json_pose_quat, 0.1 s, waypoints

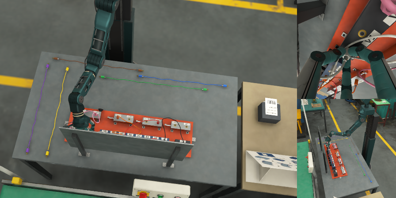R 646 -44 95, 16 28 -95, -99 2 -16, 8, tips 0 -11 152, 11 6 152, -12 7 153. Base. Camera 1169 254 1927, -39 1 -92, -11 99 6
{"arm": {"position": [0.646, -0.044, 0.095], "rotation": [0.157, -0.698, 0.698, 0.043], "gripper": 0.008, "thumb": [0.000, -0.011, 0.152], "index": [0.011, 0.006, 0.152], "middle": [-0.012, 0.007, 0.153]}, "base": [0.000, 0.000, 0.000]}

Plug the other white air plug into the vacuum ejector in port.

{"arm": {"position": [0.646, -0.044, 0.091], "rotation": [0.159, -0.698, 0.697, 0.042], "gripper": 0.023, "thumb": [0.000, 0.015, 0.136], "index": [-0.019, -0.011, 0.129], "middle": [0.020, -0.011, 0.128]}}
